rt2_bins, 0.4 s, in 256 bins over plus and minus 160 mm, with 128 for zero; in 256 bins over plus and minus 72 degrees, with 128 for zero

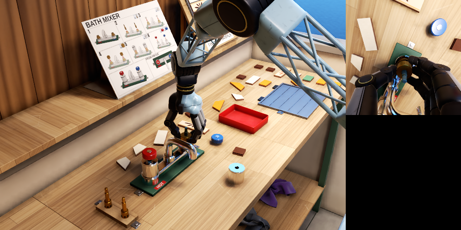R 758 -161 87, 0 0 -100, -94 -34 0, 35, tips 0 -28 176, 30 20 176, 0 30 179, -30 20 176. Camera 111 793 820, 52 -70 -49, -81 -59 -2

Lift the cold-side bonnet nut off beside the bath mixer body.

0 128 127 128 128 128 201 222 128 126 128 128 129 128 128 130 128 128 130 128
